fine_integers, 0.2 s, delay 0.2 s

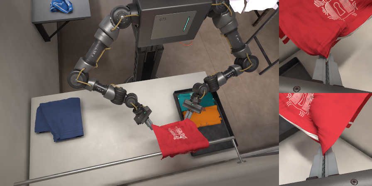R 560 -173 1025, 75 46 -48, 64 -68 35, 2. L 563 41 1024, 69 -52 -50, -71 -62 -33, 3. Base. Camera 767 -373 2089, -38 15 -91, 23 97 7
56044,-17318,102508,-23412,-12147,-15659,202,56348,4077,102446,22686,-12966,15057,258,0,0,0

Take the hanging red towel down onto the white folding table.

52287,-19751,103226,-23657,-11966,-14899,306,52805,1656,103203,22894,-12793,14355,0,-2,0,2
